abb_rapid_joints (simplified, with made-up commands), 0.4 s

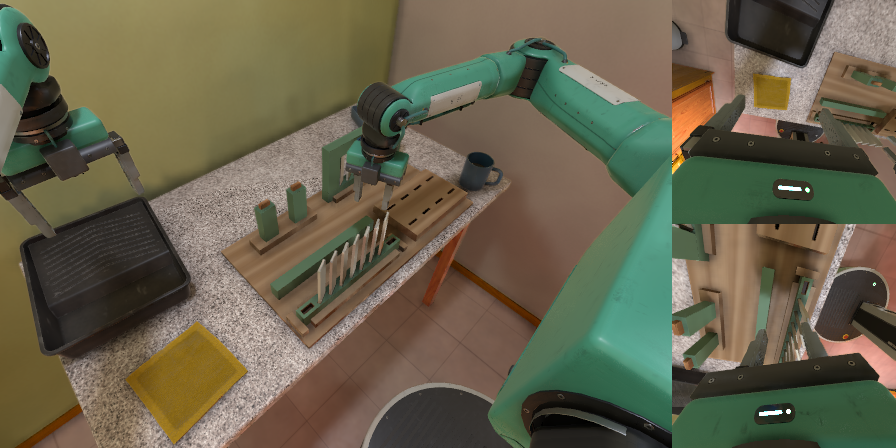R joints 90 36 -89 113 -90 91 -33, 511 -112 194, 0 -1 -100, -94 -35 0, 50. L joints 104 43 -89 77 98 -103 35, 679 319 353, 0 0 -100, 0 -100 0, 110. Torso joints 603. Camera 201 340 701, 45 -50 -74, -72 -70 3
T_ROB_R: MoveAbsJ [89.6,35.7,-89.3,113.0,-90.3,90.9,-33.3], v10, fine, tool0;
T_ROB_R: g_MoveTo 50.4;
T_ROB_L: MoveAbsJ [104.4,42.8,-89.1,76.6,97.8,-102.7,34.8], v10, fine, tool0;
T_ROB_L: g_MoveTo 110.0;
Set_torso [602.8];

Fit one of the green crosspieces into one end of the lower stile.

T_ROB_R: MoveAbsJ [89.4,27.6,-89.9,94.3,-90.8,90.2,-33.1], v300, fine, tool0;
T_ROB_L: MoveAbsJ [104.2,42.9,-89.1,76.8,97.7,-102.5,34.9], v10, fine, tool0;
Set_torso [605.0];
